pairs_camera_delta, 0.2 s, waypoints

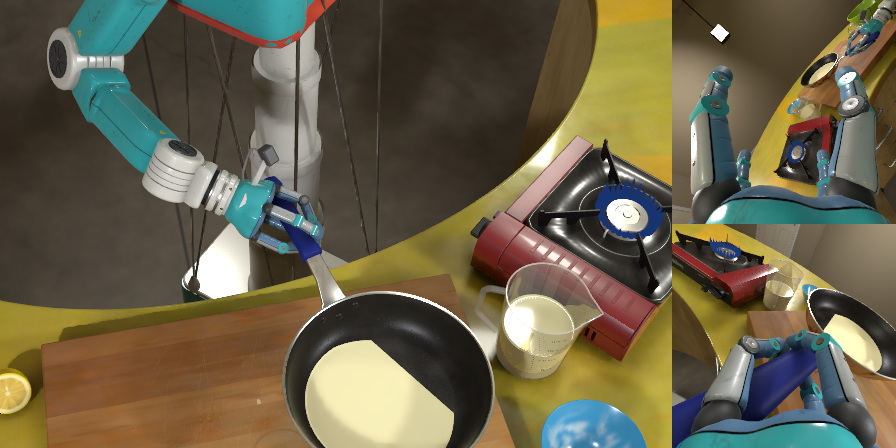R -30 16 1380, 90 42 12, -39 90 -21, 2, tips 0 -7 121, 12 0 120, 0 8 122, 5 0 118. L 312 -428 1467, -20 80 -56, -98 -19 8, 126, tips 0 73 123, 73 0 123, 0 -73 123, -73 0 123. Camera 1268, 4 -62 -78

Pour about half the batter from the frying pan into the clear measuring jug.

R: position x=-2 y=-15 z=-26 rotation rx=-3.1 ry=-2.6 rz=-5.2 grip=-2 thumb thumb_x=+0 thumb_y=+25 thumb_z=-20 index index_x=-32 index_y=+0 index_z=-27 middle middle_x=+0 middle_y=-37 middle_z=-37 ring ring_x=+29 ring_y=+0 ring_z=-32 | L: position x=-1 y=-1 z=-1
